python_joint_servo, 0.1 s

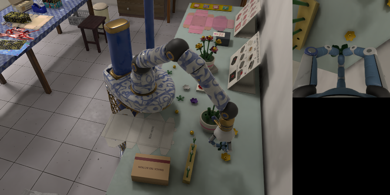R joints 1 45 11 88 -11 43 -28, 604 68 128, 9 2 -100, 73 68 8, 10, tips 0 -15 132, 11 7 132, -10 5 132. Torso joints 594. Base. Camera 892 -553 1085, -59 40 -70, 60 80 -5
arm.servo_j([0.011, 0.783, 0.195, 1.535, -0.194, 0.752, -0.485])
arm.gripper.move(0.010)
arm.move_thumb(0.000, -0.015, 0.132)
arm.move_index(0.011, 0.007, 0.132)
arm.move_middle(-0.010, 0.005, 0.132)
torso.move(0.594)
base.move(0.000, 0.000, 0.000)

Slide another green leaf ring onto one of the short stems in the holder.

arm.servo_j([0.091, 0.699, 0.184, 1.625, -0.165, 0.780, -0.499])
arm.gripper.move(0.000)
arm.move_thumb(0.000, -0.012, 0.130)
arm.move_index(0.007, 0.004, 0.129)
arm.move_middle(-0.006, 0.003, 0.129)
